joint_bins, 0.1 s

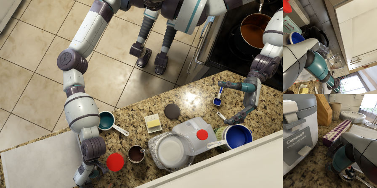R joints 118 9 -69 60 -141 74 -89, 1054 73 26, 25 37 -89, 83 -56 0, 24, tips 21 35 153, 33 80 155, 9 80 154. L joints 83 135 -52 135 84 23 130, 529 447 339, 57 -80 16, -82 -56 11, 119, tips 21 14 152, 30 -130 154, 6 -130 154. Torso joints 282. Camera 786 212 1101, -20 -9 -98, -40 92 0

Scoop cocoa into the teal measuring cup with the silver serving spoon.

128 128 128 128 128 129 128 52 128 128 128 128 128 128 128 128 128 128 128 128 128 128 128 128 255 128 128 128 128 128 128 128 128 128 128
